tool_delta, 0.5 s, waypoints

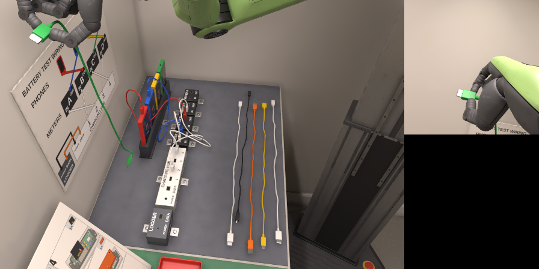R -209 230 396, -59 75 -31, -81 -52 28, 3, tips 18 34 106, 19 59 109, 6 44 63, -10 42 56. Base. Camera 824, 0 73 69, 100 0 0

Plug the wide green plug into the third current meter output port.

R550369450516520470497t502517490i503482488m500500500r500499500 B500500500
